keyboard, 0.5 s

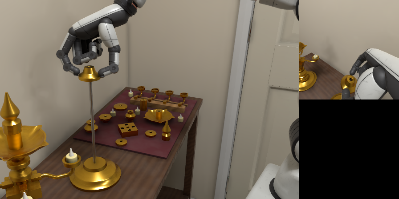R -148 292 775, -3 92 -39, -100 0 8, 28, tips 24 33 159, 23 100 158, 9 64 89, -15 61 80, -31 60 72. Base. Camera 1345, 1 42 91, 100 -2 0

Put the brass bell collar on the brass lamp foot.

> f117 x15 index 0 1 1
